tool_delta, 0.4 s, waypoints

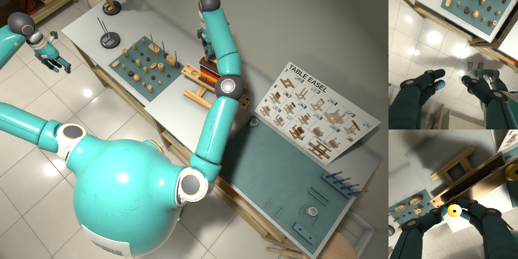R 43 817 673, 1 100 0, 41 -1 -91, 18, tips 0 -18 145, 12 16 146, -12 19 147. L -561 800 579, 0 100 0, 95 0 -33, 30, tips 0 25 146, 12 -23 147, -12 -23 147. Base. Camera 1102, -2 93 36, 100 2 0

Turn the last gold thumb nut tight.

R501500500500499610485t500503499i500498499m500495499 L500500500500500500499t500501500i500500500m500500500 B500500500
